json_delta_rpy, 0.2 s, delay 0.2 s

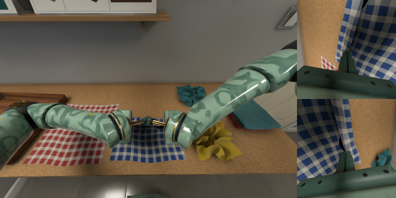R 420 -81 859, 51 1 -86, 86 -2 51, 2. L 425 88 859, 53 0 -85, -85 1 -53, 2. Base. Head 0 46. Camera 195 0 1264, 70 0 -72, 0 -100 0

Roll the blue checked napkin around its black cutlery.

{"right": {"position": {"x": -2.4, "y": 0.1, "z": -6.7}, "rotation": {"roll": 0.0, "pitch": -1.6, "yaw": 0.0}, "grip": 0.03}, "left": {"position": {"x": -1.9, "y": 0.2, "z": -6.2}, "rotation": {"roll": -0.1, "pitch": -1.2, "yaw": 0.0}, "grip": 0.03}}
